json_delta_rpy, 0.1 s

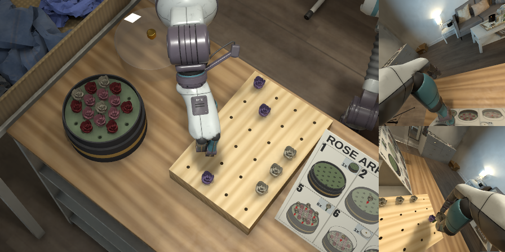R 657 -507 203, 1 1 -100, 91 41 2, 15, tips 21 33 153, 23 82 155, 9 55 80. L 830 -54 295, 0 0 -100, -100 0 0, 119, tips 21 13 152, 30 -130 154, 6 -130 154. Camera 1224 -334 1441, -43 -16 -89, -30 95 -3

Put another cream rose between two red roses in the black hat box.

{"right": {"position": {"x": -0.1, "y": -23.9, "z": 0.0}, "rotation": {"roll": -0.2, "pitch": 0.0, "yaw": -2.5}, "grip": 0.00}, "left": {"position": {"x": 0.0, "y": 0.1, "z": 0.0}}}
